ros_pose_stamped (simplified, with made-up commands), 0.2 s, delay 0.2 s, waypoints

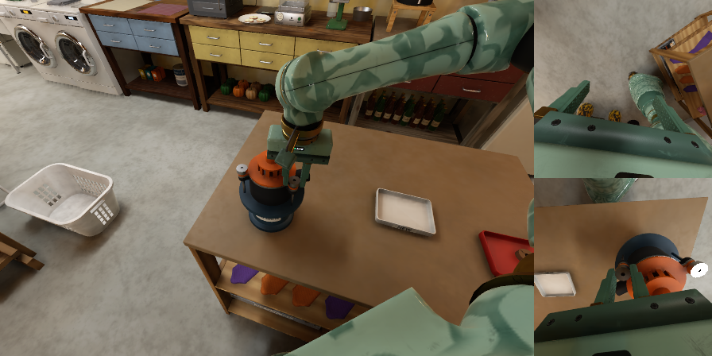R 399 -212 204, 0 0 -100, 52 86 0, 25. L 403 401 358, 0 0 -100, 0 -100 0, 110. Base. Head -23 48. Camera 121 -31 573, 62 -26 -74, -39 -92 0
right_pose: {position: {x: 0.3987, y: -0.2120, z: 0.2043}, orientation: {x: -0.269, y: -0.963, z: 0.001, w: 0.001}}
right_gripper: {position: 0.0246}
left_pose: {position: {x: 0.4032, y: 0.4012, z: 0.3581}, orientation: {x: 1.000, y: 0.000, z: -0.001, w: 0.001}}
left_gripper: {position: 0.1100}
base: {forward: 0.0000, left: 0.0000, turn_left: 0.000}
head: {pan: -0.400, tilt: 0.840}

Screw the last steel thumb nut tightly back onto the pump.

right_pose: {position: {x: 0.3995, y: -0.2111, z: 0.2025}, orientation: {x: -0.222, y: -0.975, z: 0.001, w: 0.001}}
right_gripper: {position: 0.0345}
left_pose: {position: {x: 0.4037, y: 0.4021, z: 0.3578}, orientation: {x: 1.000, y: 0.000, z: 0.000, w: 0.000}}
head: {pan: -0.388, tilt: 0.836}
